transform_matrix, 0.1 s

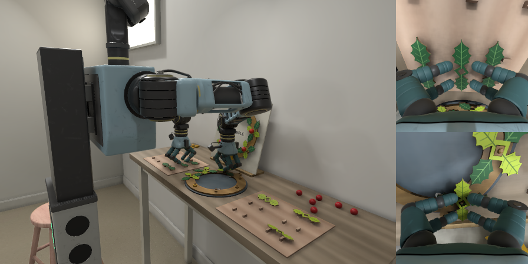R 480 -18 11, 0 -1 -100, 11 99 -1, 13, tips 19 -14 109, 19 16 108, -19 17 108, -19 -15 109. L 368 172 8, 0 0 -100, 100 8 0, 27, tips 19 22 109, 19 -21 109, -19 -21 109, -19 21 109. Base. Camera -178 -749 397, 56 80 -22, 82 -57 1
right matrix: -0.994 0.112 -0.001 0.480 0.112 0.994 -0.014 -0.018 0.000 -0.014 -1.000 0.011; gripper: 0.013; thumb: 0.019 -0.014 0.109; index: 0.019 0.016 0.108; middle: -0.019 0.017 0.108; ring: -0.019 -0.015 0.109
left matrix: -0.077 0.997 -0.004 0.368 0.997 0.077 0.002 0.172 0.002 -0.003 -1.000 0.008; gripper: 0.027; thumb: 0.019 0.022 0.109; index: 0.019 -0.021 0.109; middle: -0.019 -0.021 0.109; ring: -0.019 0.021 0.109
base: 0.000 0.000 0.000

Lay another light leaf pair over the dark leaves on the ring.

right matrix: -0.994 0.112 0.000 0.480 0.112 0.994 -0.021 -0.018 -0.003 -0.021 -1.000 0.005; gripper: 0.000; thumb: 0.019 -0.012 0.108; index: 0.019 0.014 0.107; middle: -0.019 0.013 0.106; ring: -0.019 -0.012 0.106
left matrix: -0.086 0.996 -0.002 0.368 0.996 0.086 -0.007 0.172 -0.007 -0.003 -1.000 0.000; ring: -0.019 0.021 0.108
